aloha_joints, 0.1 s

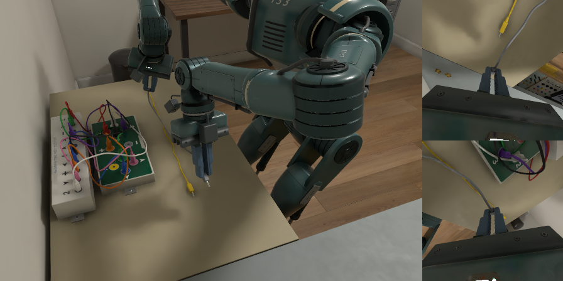R joints 105 22 -111 109 -87 93 19, 405 -127 129, 6 -39 -92, 90 -38 22, 10. L joints 105 47 -113 125 -96 92 -1, 371 236 115, 5 33 -94, -97 -19 -12, 10. Torso joints 368. Base. Camera 540 736 634, -27 -72 -64, -94 35 -1
[1.827, 0.813, -1.979, 2.175, -1.676, 1.612, -0.020, 0.09, 1.839, 0.381, -1.941, 1.898, -1.524, 1.630, 0.331, 0.09, 0.368, 0.000, 0.000, 0.000]

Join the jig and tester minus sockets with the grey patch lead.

[1.857, 0.796, -1.927, 2.148, -1.618, 1.536, 0.020, 0.00, 1.869, 0.428, -1.901, 1.868, -1.543, 1.587, 0.369, 0.00, 0.367, 0.000, 0.000, 0.000]
